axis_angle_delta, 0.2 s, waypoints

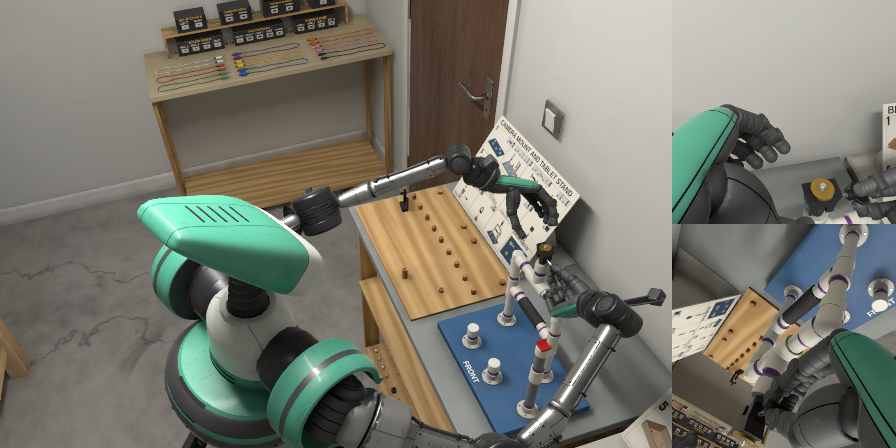R 600 -271 342, 42 90 5, 2 4 -100, 0, tips 15 38 124, 24 53 126, 6 54 125, -10 43 56, -22 42 51. L 636 -187 395, -14 -63 -76, -94 34 -11, 60, tips 15 -10 125, 21 -85 125, 4 -85 125, -12 -85 122, -27 -87 109. Base. Camera -278 -688 1298, 45 60 -66, 76 -65 -7

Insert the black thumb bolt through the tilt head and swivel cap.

right position: 0.2 0.4 0.0; thumb: 0.4 1.9 -0.7; index: -0.3 -1.1 -0.4; middle: -0.1 -0.7 -0.4; ring: 0.0 0.0 0.1; little: 0.0 0.0 0.0
left gripper: 6.0; thumb: 0.0 0.0 0.0; index: 0.0 0.0 0.0; middle: 0.0 0.0 0.0; ring: 0.0 0.0 0.0
base: 0.0 0.0 0.0
